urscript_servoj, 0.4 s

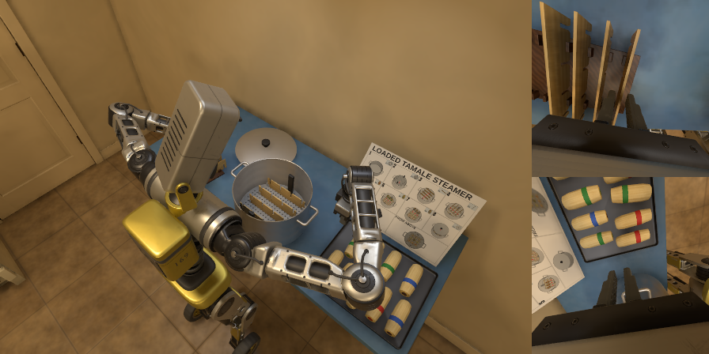R joints 134 72 -122 113 -74 95 -52, 375 -339 254, 0 0 -100, -100 0 0, 14. L joints 99 77 -121 128 77 -71 43, 314 304 64, 0 0 -100, -17 -99 0, 20. Torso joints 473. Base. Camera -181 -513 1109, 47 43 -77, 66 -75 -2
servoj([2.3325, 1.2539, -2.1257, 1.9645, -1.2996, 1.6499, -0.9129]) # right
rq_move(223) # right
servoj([1.7210, 1.3440, -2.1112, 2.2361, 1.3492, -1.2401, 0.7472]) # left
rq_move(209) # left
set_torso([0.473])
set_base([0.000, 0.000, 0.0000])

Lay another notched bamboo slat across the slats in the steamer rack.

rq_move(255) # left
set_base([0.000, 0.000, -0.0002])
